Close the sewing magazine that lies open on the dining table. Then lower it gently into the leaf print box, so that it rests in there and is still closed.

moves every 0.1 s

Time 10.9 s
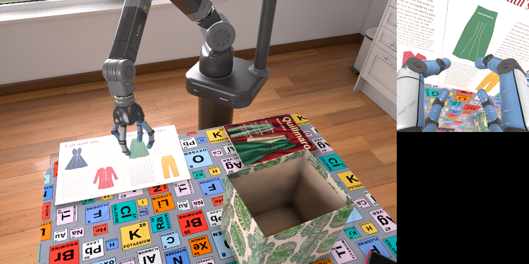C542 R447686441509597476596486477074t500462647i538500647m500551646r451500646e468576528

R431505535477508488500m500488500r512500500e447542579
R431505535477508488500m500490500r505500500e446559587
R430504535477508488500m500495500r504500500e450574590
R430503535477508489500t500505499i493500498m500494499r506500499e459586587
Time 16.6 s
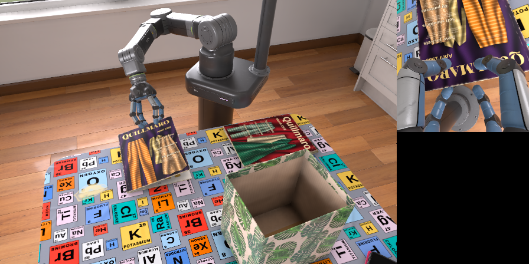C542 R456692475527574439440563550058t500463647i536500646m500537646r463500647e460651603

R495503521
R497501513
hold
hold
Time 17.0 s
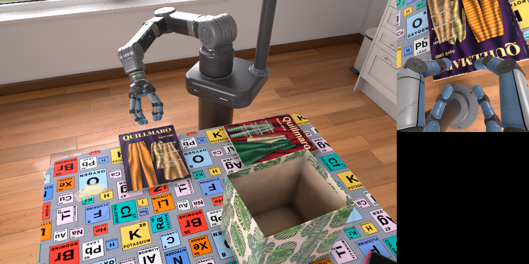C542 R455693481527574439440563549058t500463647i536500646m500537646r463500647e464651607

hold
hold
R497506498495497504500t500503500i498500500m500498500r503500500
R495512496489495508500t500505500i496500500m500495500r505500500e511515506
R493517494484493511500t500505500i496500500e516517509
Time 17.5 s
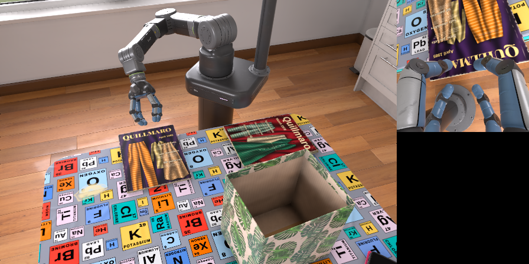C542 R454694480527573437437563546054t500466647i535500646m500535646r465500647e466653607

R492519494481492512500t500501500i499500500m500499500r501500500e517515510
R491520494481492513500t500507498i490500497m500490497r510500497e516514509
R492520493481492512500t500501500i498500500m500498500r502500500e514514506
R495517489484493511500t500504498i494500498m500494498r506500498e505508501
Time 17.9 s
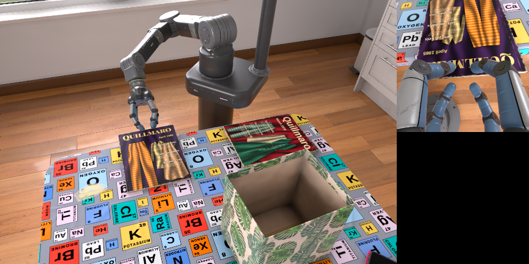C542 R452700478524561425425561526042t500471646i529500645m500529645r471500646e470657610

R498512484488495508500t500498501i503500501m500503501r497500501e495500496
R502507480493497505500i502500501e485489492
R504502479e481486489
R504500484e485488491
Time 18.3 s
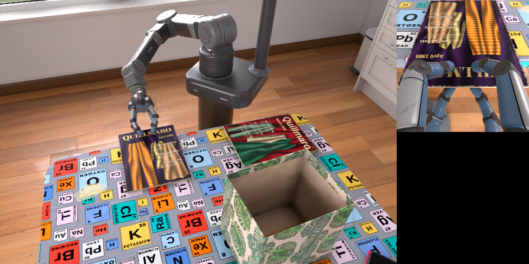C542 R452702472523556421421559518046t500469646i530500646m500531646r469500646e468656608

hold
R501500496
Rt500503500i498500500m500498500r502500500
Rt500505500i496500500m500496500r504500500
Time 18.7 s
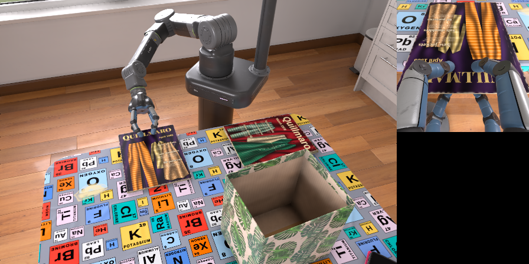C542 R452702470523556421421559518043t500471647i530500646m500530646r470500646e466655607

Rt500505500
Rt500505500i496500500m500496500r504500500
Rt500505500i496500500m500496500r504500500
Rt500505500i496500500r504500500
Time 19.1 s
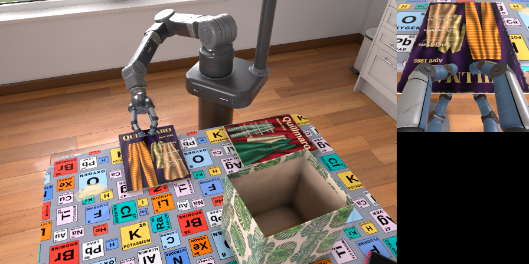C542 R452702470523556421421559518032t500478647i525500646m500525646r475500646e466655607

Rt500505500i496500500m500496500r504500500
Rt500505500i496500500m500496500r504500500
Rt500500499i496500501m500496501r504500501
Rt500499499i498500500m500496500r504500500
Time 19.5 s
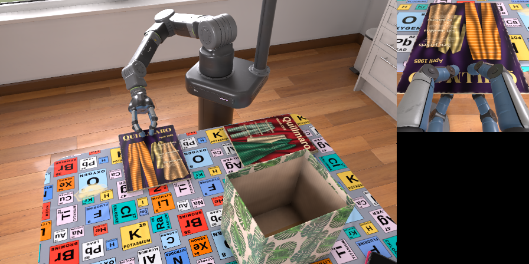C542 R452702470523556421421559518025t500480646i522499647m500521647r479500647e466655607

Rt500499500i501500500m500495500r505500500
Rm500495500r505500500
Rt500499500m500495500r505500500
Rm500495500r505500500
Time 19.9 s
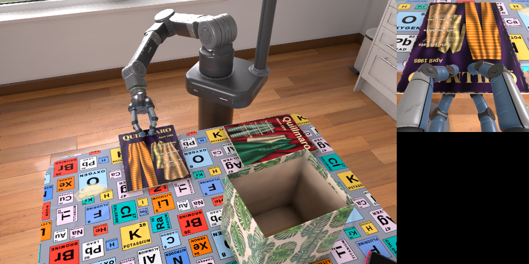C542 R452702470523556421421559518021t500479646i523499647m500516647r484500647e466655607

Rm500495500r506500500
Rm500495500r501500500
Rt500505498i491501496m500492495r509500495
Rt500517491i474501486m500476483r525500483
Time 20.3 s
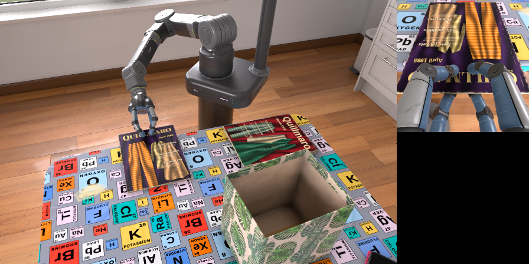C542 R452702470523556421421559518015t500480646i521498646m499511646r488500646e466655607

Rt500527484i460501473m501464470r537500470
R500500500t500526483i464503474m502464470r537498469
Rt500525484i474508483m503463468r538497468
R500501500501500501500t500525483i479511486m503461465r540496465
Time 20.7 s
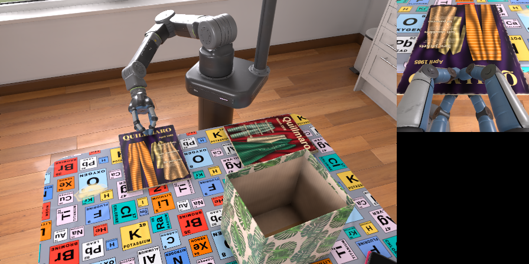C542 R453702470524555420422560517010t500485643i508493639m497511645r489503645e466656607

Rt500524484i479512487
Ri479513487r540495465
Ri480514487m502460464
Rt499523484i480515487r539494465
Rt499523484i480516487
R499499500t499524484i481517487
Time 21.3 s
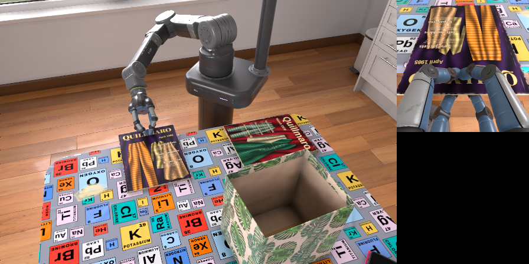C542 R453701470524554419422560517010t500485643i508493639m497511645r489503645e467657607

R500490500t499523484i481518488m502460463r539493465
R500478499t499523484i481519488
R501462497t499523484i482520488m501459462
R501449493t499522485i482521488r539492464
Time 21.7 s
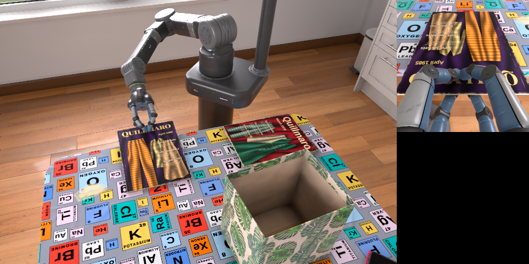C542 R453697470524554420422560517008t500487642i508494640m497510645r490503645e466654607

R503439488503500502500t498521486i482521488m501459461
R505434482504500502500t498521486i482522488m501460462
R508433476507500502500t498520486i482523488m500461464
R509434471509500503500t498520486i482524488m500462465r538492465
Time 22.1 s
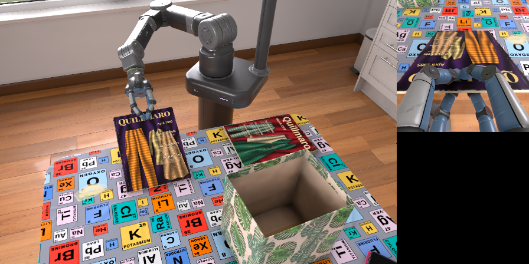C542 R454676465523558422421558520005t500487642i509494641m499508644r492501644e460642604

R511437465512500504500t498520486i482524487m499462464
R512437461514500504500t498518489i485524490m499465469r534492470
R515435463513500504500t498520486i482524487m499463466r537493466
R516430469510500503500t498521485m499462463
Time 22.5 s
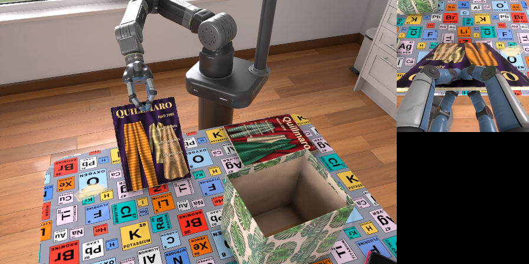C542 R457658454520570431419551527005t500487643i509495642m499508644r492501644e452621591

R518426477506500502500t498521485i482523486m498463464
R518422483t498521485i480522484m501465469r537491464
R518421486501500500500t498521485
R517420488t498521485i480523485e506466478
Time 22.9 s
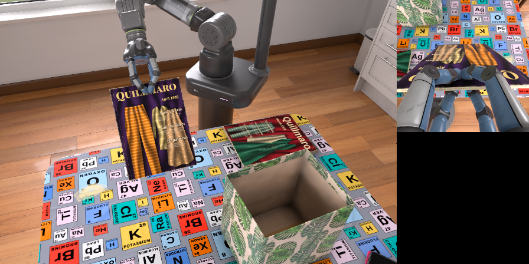C542 R462635449519573434418549530005t500487643i509495642m499508644r492501644e451607581

R517421488500500499500t497521484i480523484m502465468r537491465
R517421488500501499500t497521485
R519421487t497521484m501464467
R521422486501501499500t497521485i481523485
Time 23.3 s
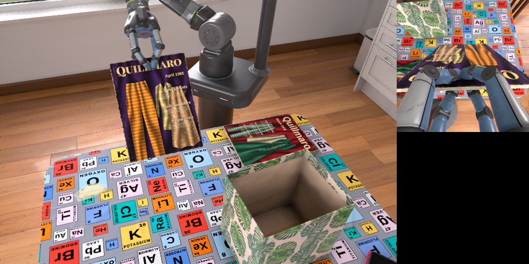C542 R467612445519574435418549531005t500487643i509495642m499508644r492501644e453597574

R526425483t497521485r537490465e514463466
R532428479501500498500t497521484m501464466e518461462
R539434474501500498500t497521485
R546441470502501498500t497521485m500464466
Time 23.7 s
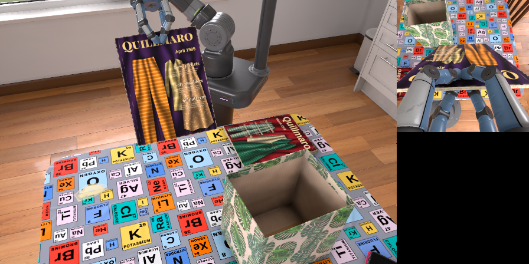C542 R475593440520575436419549532005t500487643i509495642m499508644r492501644e457586563

R552451465502501498500t497521485i481523486
R558460461503501498500t497521485m500463465r536489466
R562471458503501498500t497521485i482523486
R565479457503502498500t497521485m500463464e530477446
